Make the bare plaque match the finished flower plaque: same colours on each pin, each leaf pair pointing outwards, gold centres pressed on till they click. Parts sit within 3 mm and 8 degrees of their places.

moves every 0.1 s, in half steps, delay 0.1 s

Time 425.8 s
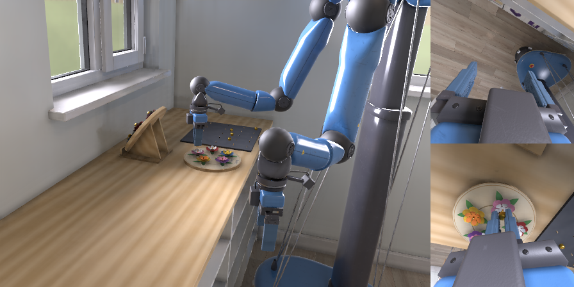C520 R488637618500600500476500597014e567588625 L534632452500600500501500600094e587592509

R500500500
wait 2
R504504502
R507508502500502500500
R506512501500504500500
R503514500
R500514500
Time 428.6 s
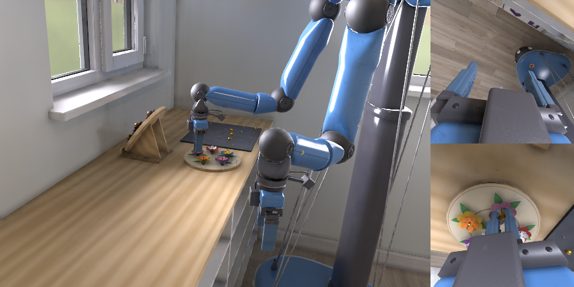C520 R489643618500600500477500597014e569589625 L533632452500600500501500600094e587592509

hold
hold
hold
hold
R500500500
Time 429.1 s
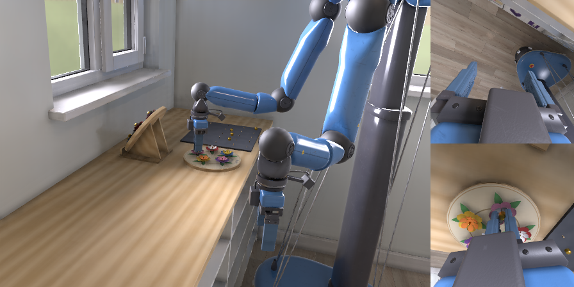C520 R489643618500600500477500597014e569589625 L534631452500600500501500600094e587592509

R500502500502500499510
R500500500502500499505
R502500499500500500500
hold
hold
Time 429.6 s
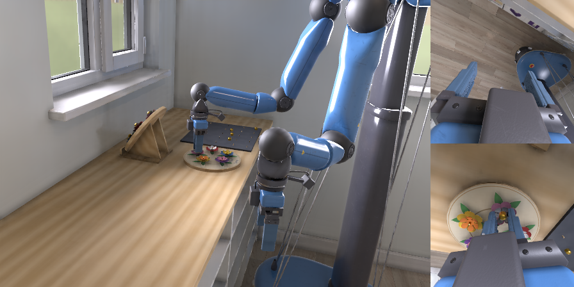C520 R489643618500600500477500597019e568589625 L534631452500600500501500600094e587592509

hold
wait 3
R501492502
R504482505500500500503
R511478517
R521482532500502500500
